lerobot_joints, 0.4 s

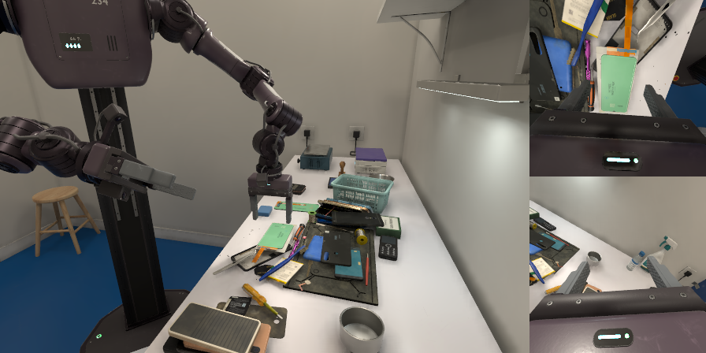R joints 40 30 -72 90 1 -8 -164, 591 80 1059, 62 74 -25, 73 -43 53, 92. L joints 15 51 -33 86 -74 -38 -129, 398 354 852, -2 3 -100, -72 -70 -1, 86. Torso joints 887. Camera 1027 4 1214, -84 44 -32, 48 88 -3
{"right_j1.pos": 40.2, "right_j2.pos": 30.3, "right_j3.pos": -72.0, "right_j4.pos": 89.7, "right_j5.pos": 0.8, "right_j6.pos": -7.6, "right_j7.pos": -164.1, "right_grip.pos": 84, "left_j1.pos": 15.1, "left_j2.pos": 51.4, "left_j3.pos": -33.1, "left_j4.pos": 85.5, "left_j5.pos": -74.0, "left_j6.pos": -37.8, "left_j7.pos": -128.8, "left_grip.pos": 78, "t1.pos": 887.4}

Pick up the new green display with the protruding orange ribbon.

{"right_j1.pos": 40.4, "right_j2.pos": 30.5, "right_j3.pos": -71.9, "right_j4.pos": 90.3, "right_j5.pos": 0.6, "right_j6.pos": -8.0, "right_j7.pos": -163.8, "right_grip.pos": 84, "left_j1.pos": 15.0, "left_j2.pos": 51.5, "left_j3.pos": -32.5, "left_j4.pos": 86.0, "left_j5.pos": -74.9, "left_j6.pos": -37.9, "left_j7.pos": -128.3, "left_grip.pos": 78, "t1.pos": 855.4}
